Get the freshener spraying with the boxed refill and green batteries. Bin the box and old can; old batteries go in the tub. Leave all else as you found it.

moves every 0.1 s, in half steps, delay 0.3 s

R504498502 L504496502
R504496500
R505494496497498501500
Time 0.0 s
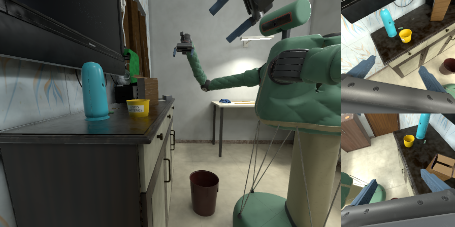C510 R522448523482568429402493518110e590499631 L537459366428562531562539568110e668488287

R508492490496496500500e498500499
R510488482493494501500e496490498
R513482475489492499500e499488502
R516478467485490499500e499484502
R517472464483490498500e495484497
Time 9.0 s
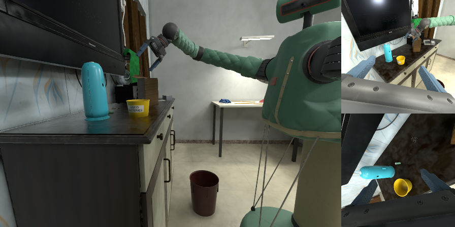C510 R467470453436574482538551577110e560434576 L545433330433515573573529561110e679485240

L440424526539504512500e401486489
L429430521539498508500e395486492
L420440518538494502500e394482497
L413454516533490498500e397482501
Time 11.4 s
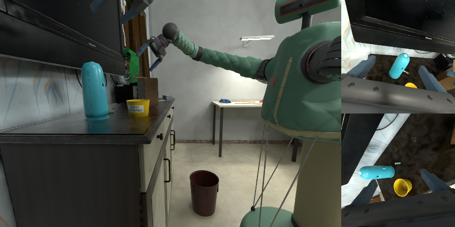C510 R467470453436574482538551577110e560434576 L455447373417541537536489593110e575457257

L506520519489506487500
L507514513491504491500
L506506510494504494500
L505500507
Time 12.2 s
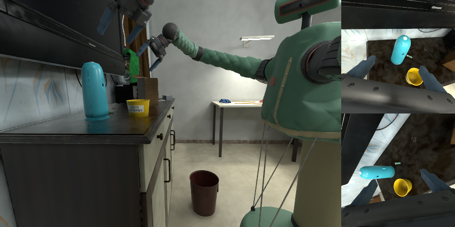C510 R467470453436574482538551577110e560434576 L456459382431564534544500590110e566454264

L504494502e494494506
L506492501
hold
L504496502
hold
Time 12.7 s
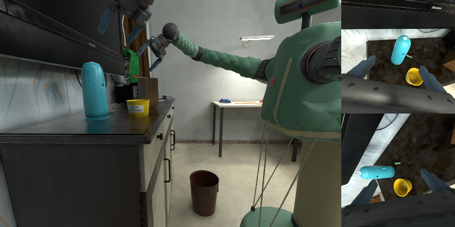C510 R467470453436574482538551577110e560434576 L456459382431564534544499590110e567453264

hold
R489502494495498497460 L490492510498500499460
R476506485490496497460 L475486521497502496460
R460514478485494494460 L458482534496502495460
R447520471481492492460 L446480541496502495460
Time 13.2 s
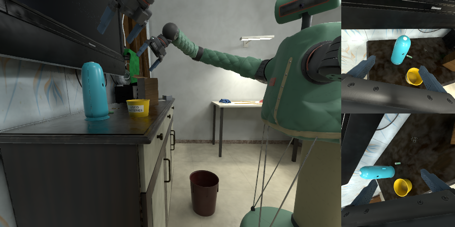C510 R467470453436574482538551577110e560434576 L456459381431564534544499590110e567452264

R437528465477490492460e456552469 L432482549495504493461
R432534458474490490460e451560464 L422486555494504490500
R431542455473490487465e447572460 L421496557495504493500
R434546457474488488500e449576456 L430508548495502493500
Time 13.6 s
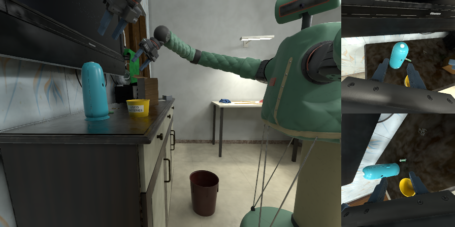C510 R458473448440575471537557573055e555440573 L447456388434567533545500589047e558449272

R436548458476488489500 L447518539496502495500
R441548461478490490500 L463526530498502499500
R451546464481494492500 L476536519500500500500e472516530
R461542467487496495500 L483544511
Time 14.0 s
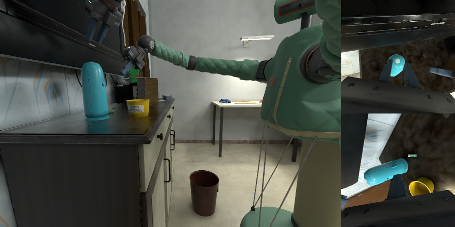C510 R440484437452572450537568563000e545453565 L428457400441574532548500588029e544445288

R470538468 L491540509500500500500
R476536469498498499500 L493534508
R483528473e477530458 L499516506
R487522482e483520465 L502504505
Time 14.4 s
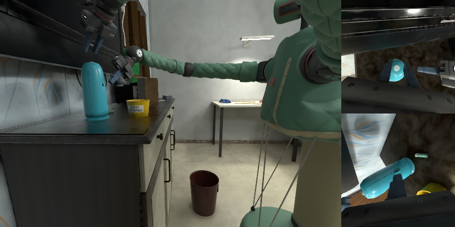C510 R429495429459569440539573557000e538466557 L422466404441574532548500588029e539447293

R496508491
R501500498
L504494502
hold
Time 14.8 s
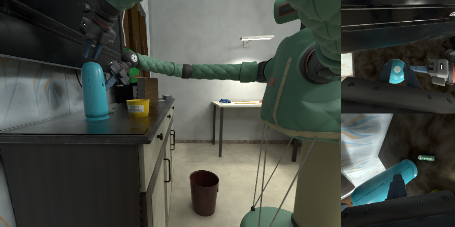C510 R425501424460569439538573557000e534470550 L421470404442575532548500587029e538449294

hold
hold
hold
R503496499
hold
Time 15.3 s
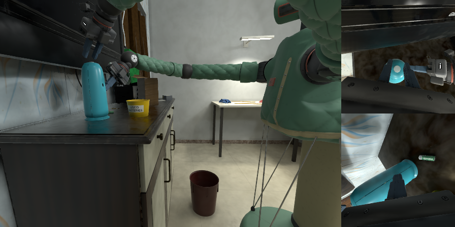C510 R425502423459569440538573557000e534470550 L421470404442575532548500587029e538449294

hold
hold
L503500504
L504504505
L505508503
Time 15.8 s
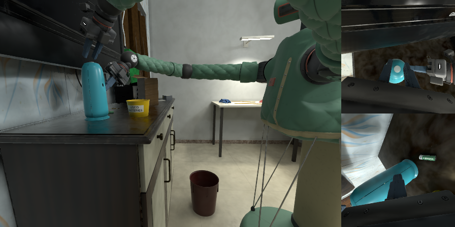C510 R425502423459569440538573557000e534470549 L421470404442574532548500587029e538449294

L504510502
L502510501
L504510502
L504510502
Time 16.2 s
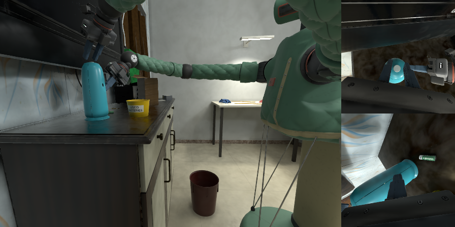C510 R425502423459569440538573557000e534470549 L421472404442575532548500587029e538450294

L504510502
L502516501500500500500
L501522503
L501524503
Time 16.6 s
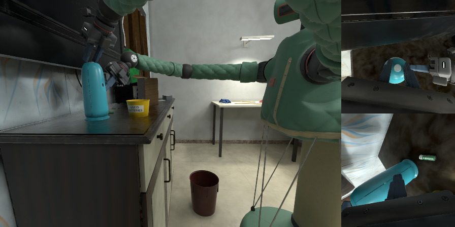C510 R425502423459569440538573557000e534470549 L421473404441574532548500587029e538451293

L501528503
hold
R501498503
hold
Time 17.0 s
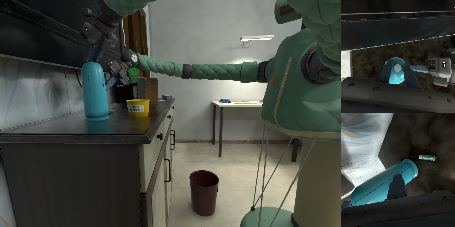C510 R425501423459568440538573557000e533470549 L422473404440573533548500587029e538452293

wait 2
R497504494
R492512486
R489518483
R491516484499500502500
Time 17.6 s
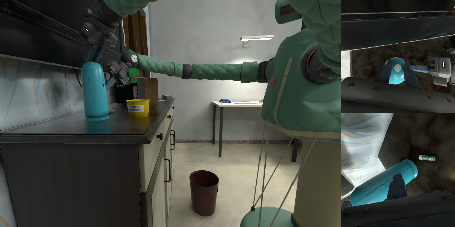C510 R425502423459569440538573557000e533471549 L422473404439572533548500587029e538452292

R496512486
R503508490
R511502497500498500500
R518496501
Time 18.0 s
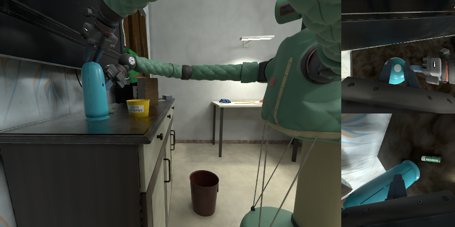C510 R422506419459568439538573557000e531473545 L422473404439572533548500587029e538452293

R527496497
R534494491501498503500e501498503
R535494485502498508500e500490500
R537494482507496513500
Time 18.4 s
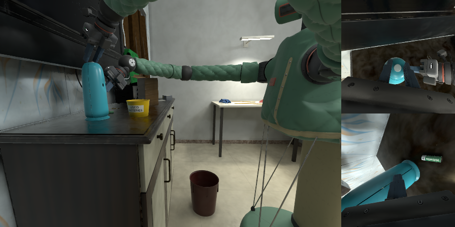C510 R423507418459568439537573557000e531474545 L422473404440572533549500587029e538452292

R543496471512492525500
R545496459517488536500 L501530503
R547496448526488548500 L501530503
R542496441534492555500
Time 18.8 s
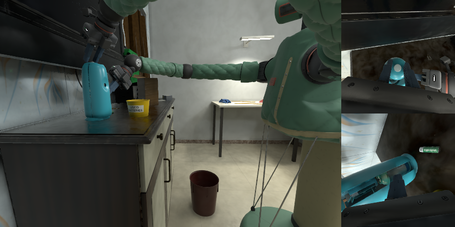C510 R431507415456567440532574559000e533470548 L422473404440572533549500587029e538452292

R532498433540496556500
R521498432545502555500
R510498435546506550500
R505494441544510545500
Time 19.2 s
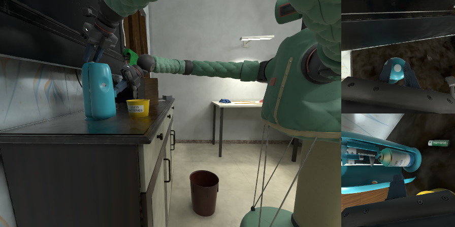C510 R441506406439560449503567575000e533463546 L422473404439572533549501587029e538453292

R499492452539512537500
R493494459533510527500 L501528503
R489494466528510520500
R491492475523508517510
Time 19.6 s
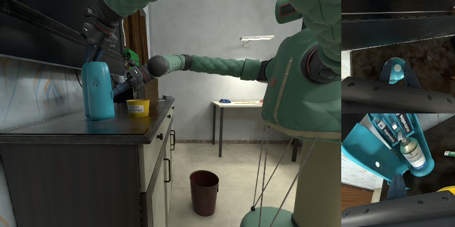C510 R444506392418548469486536592000e527456527 L422473404440572534549500587029e538453293

R493480496515506518500
R498466517513506523500
R500444541510506528500e507472504
R497430555510506533500
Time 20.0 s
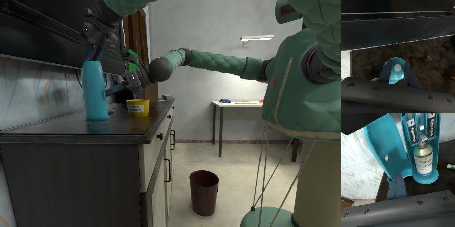C510 R442505384409538485489512599000e525450510 L422473404440572534549500587029e538452293

R485424556504504534500
R478432545500502530500
R475442537499500522500
R482460524500500516500
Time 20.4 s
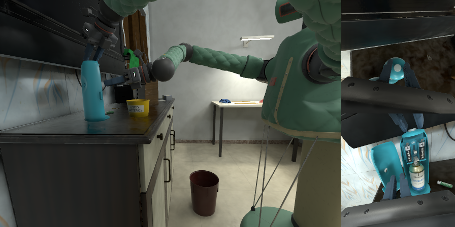C510 R441494391402519492492502600010e527443512 L422473404440572533549500587029e538452293

R491478513500500509500
hold
hold
hold
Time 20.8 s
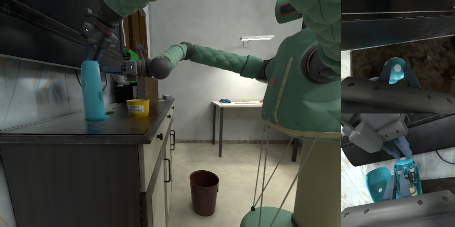C510 R436482399400501492492500600010e529440517 L422473404440572533549500587029e538452293

R488496500500504500500
R475494500500506500500e492510473
R475494500e493508476
R481492501500502500500
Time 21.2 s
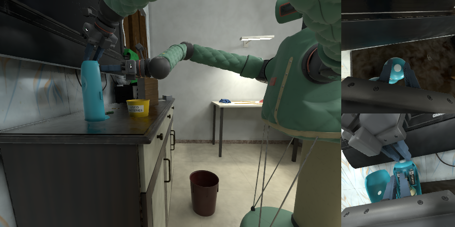C510 R435481399400500492492500600010e529440517 L422473404440572533549500587029e538452293

R486490501
R487492502
R486494501
R483496502
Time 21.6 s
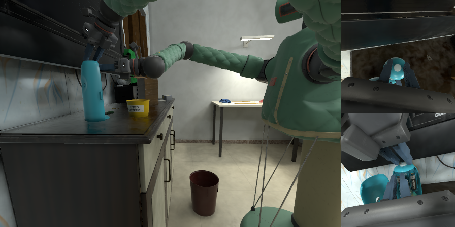C510 R430480399400500495495500600010e528440514 L422473404440572533549500587029e538452293

R484498500
R486498501
R490498501
hold
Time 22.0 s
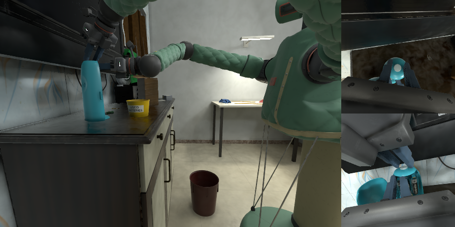C510 R426479399400500495495500600010e528440513 L422473404440572533549500587029e538452293

hold
hold
R504500502
R504504502
R501508503
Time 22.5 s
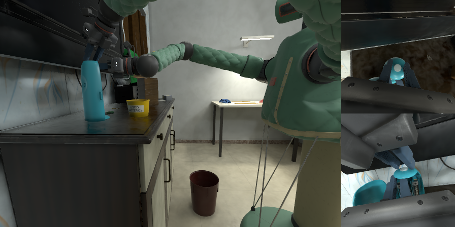C510 R424479399400500495495500600010e528441512 L422473404440572533549500587029e538452293

R501512503
hold
hold
R502510501
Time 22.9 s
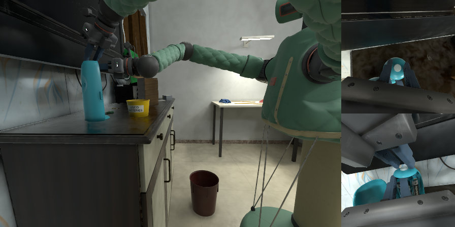C510 R424480399400499495495500600010e528442512 L422473404440572533549500587029e538452293

R505512503 L499530502
R508510502
R511510501
R512510502
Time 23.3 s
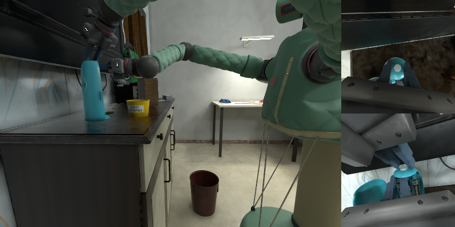C510 R424480399400498495495500600010e527442512 L422473404440572533549500587029e538452293

R512512502
hold
hold
hold
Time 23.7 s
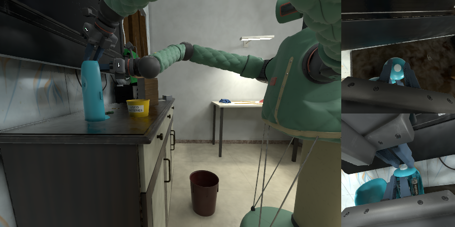C510 R426480399400498495495500600010e527442513 L422473404440572533549500587029e538452293

R502498501499500497509
R501498498500500496500
hold
R504500502500500496500
R504502502 L501528503
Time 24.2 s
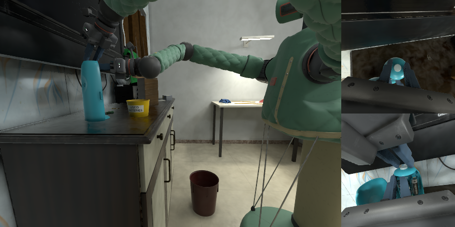C510 R426479399400498495495500600010e527442513 L422473404440572533549500587029e538452293

R502508501
R502512501
R501512503
hold
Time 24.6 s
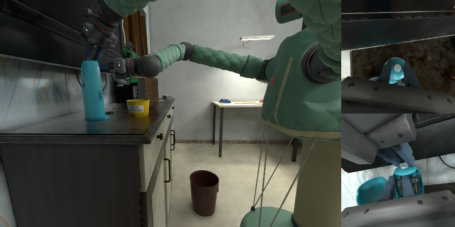C510 R426480398400500495495500600019e528442513 L422473404440572533549500587029e538452293

hold
R504496502500500500481
hold
hold
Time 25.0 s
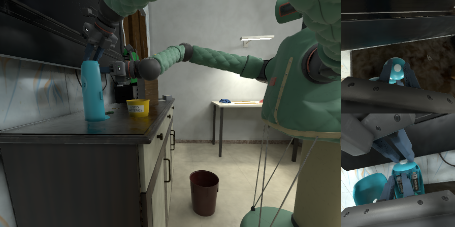C510 R426483398400501495495500600019e527443513 L422473404440572533549500587029e538452293

hold
hold
hold
hold
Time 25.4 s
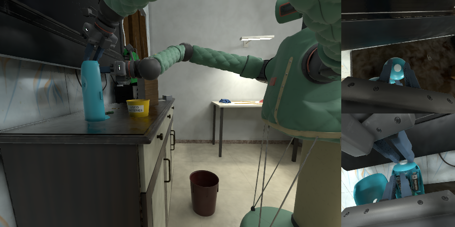C510 R426483398400501495495500600013e527443513 L422473404440572533549500587029e538452293

hold
R500500504
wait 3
R509500505
R518500505
R527500505
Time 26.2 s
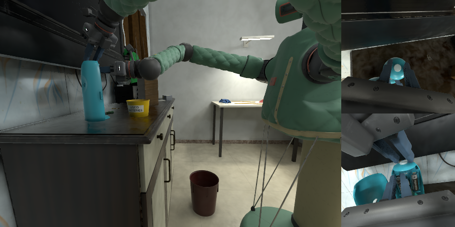C510 R426483399400501495495500600012e527443513 L422473404440572533549500587029e538452293

R531498506499500502500
R541498504
R554500505501500498500e503494506
R568506510503496490500e509484521
